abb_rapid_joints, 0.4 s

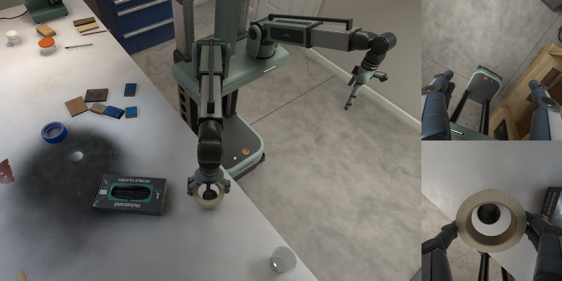R joints 36 104 246 0 -104 89, 572 -553 1018, 0 0 -100, -58 -82 0, 103, tips 0 -62 146, 12 58 147, -12 59 147. L joints 0 112 153 0 -112 118, 580 170 1073, 0 0 -100, 47 -88 0, 126, tips 0 75 145, 12 -74 147, -12 -74 147. Torso joints 590. Camera 873 -781 1848, -46 35 -82, 58 81 2
T_ROB_R: MoveAbsJ [36.2,104.2,246.0,-0.1,-104.0,89.1], vmax, fine, tool0;
T_ROB_R: g_MoveTo 103.3;
T_ROB_R: Set_thumb [0.0,-62.2,146.0];
T_ROB_R: Set_index [11.5,58.0,147.2];
T_ROB_R: Set_middle [-11.5,58.5,146.7];
T_ROB_L: MoveAbsJ [0.1,112.4,153.2,-0.1,-112.4,117.9], vmax, fine, tool0;
T_ROB_L: g_MoveTo 126.1;
T_ROB_L: Set_thumb [0.0,75.1,145.4];
T_ROB_L: Set_index [11.5,-74.1,146.5];
T_ROB_L: Set_middle [-11.5,-74.1,146.5];
Set_torso [589.7];

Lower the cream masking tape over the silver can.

T_ROB_R: MoveAbsJ [35.8,103.8,247.6,0.1,-103.4,89.8], vmax, fine, tool0;
T_ROB_R: g_MoveTo 88.4;
T_ROB_R: Set_thumb [0.0,-48.1,147.5];
T_ROB_R: Set_index [11.5,46.8,148.3];
T_ROB_R: Set_middle [-11.5,46.9,147.8];
